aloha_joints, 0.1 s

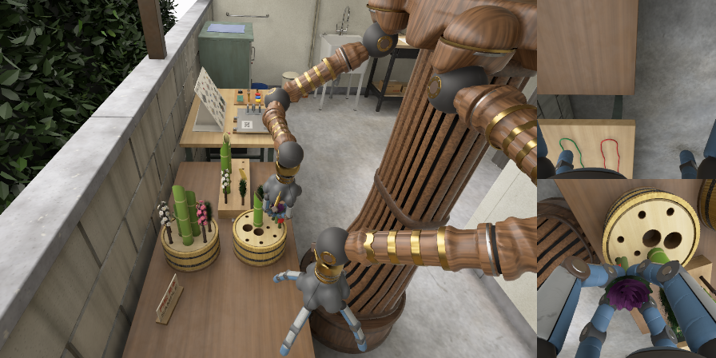R joints 6 57 -91 100 54 -103 159, 487 138 241, 5 -14 -99, 40 -90 15, 12, tips 0 -16 175, 14 -1 177, 0 15 174, -11 0 177. L joints 88 92 -127 120 71 -57 80, 428 519 227, 0 -1 -100, -73 -69 0, 195, tips 0 136 159, 138 0 162, 0 -138 162, -138 0 162. Torso joints 500. Base. Camera 633 910 1004, -11 -78 -62, -99 10 5
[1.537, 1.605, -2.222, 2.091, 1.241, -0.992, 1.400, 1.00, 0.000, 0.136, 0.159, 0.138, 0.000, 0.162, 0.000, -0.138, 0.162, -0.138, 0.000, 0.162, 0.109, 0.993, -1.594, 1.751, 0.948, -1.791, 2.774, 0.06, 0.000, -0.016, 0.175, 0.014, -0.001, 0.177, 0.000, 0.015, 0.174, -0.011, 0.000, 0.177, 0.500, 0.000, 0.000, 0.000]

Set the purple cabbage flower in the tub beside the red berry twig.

[1.536, 1.603, -2.223, 2.089, 1.238, -0.992, 1.401, 1.00, 0.000, 0.136, 0.159, 0.138, 0.001, 0.162, 0.000, -0.138, 0.162, -0.137, 0.000, 0.161, 0.107, 0.936, -1.606, 1.696, 0.878, -1.743, 2.771, 0.00, 0.000, -0.013, 0.173, -0.001, -0.001, 0.167, 0.000, 0.011, 0.171, 0.005, 0.000, 0.168, 0.502, 0.000, 0.000, 0.000]
